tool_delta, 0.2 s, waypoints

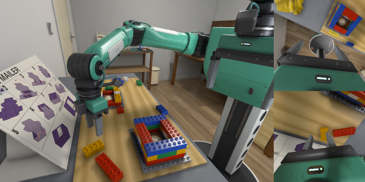R -132 307 363, 1 100 1, 72 0 -69, 46. L 230 130 288, 0 100 0, -51 0 86, 110. Base. Camera 389, 1 42 91, 100 -3 0

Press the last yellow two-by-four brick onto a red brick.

R479518518501499510500 L500500500 B500500500
